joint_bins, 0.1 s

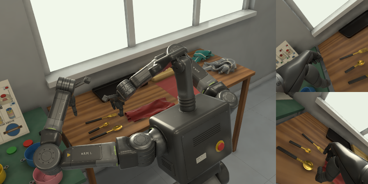R joints 127 0 -102 99 -104 82 -74, 480 107 97, 0 2 -100, 100 -8 0, 29, tips 16 17 107, 16 77 108, 6 43 74, -10 40 66, -21 39 59. L joints 105 66 -64 107 77 -85 40, 537 318 190, 1 -7 -100, -100 0 -1, 72, tips 15 -3 125, 21 -90 126, 4 -91 125, -13 -91 122, -28 -93 108. Torso joints 148. Base. Camera -510 584 937, 71 -44 -55, -56 -83 -6

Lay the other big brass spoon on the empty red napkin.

119 121 135 119 122 137 124 59 128 129 128 128 127 128 128 128 128 128 128 128 128 128 128 129 131 129 121 131 127 117 191 128 128 128 128 128 128 128 128 128 128 128 128 128 128 128 128 128 128 128
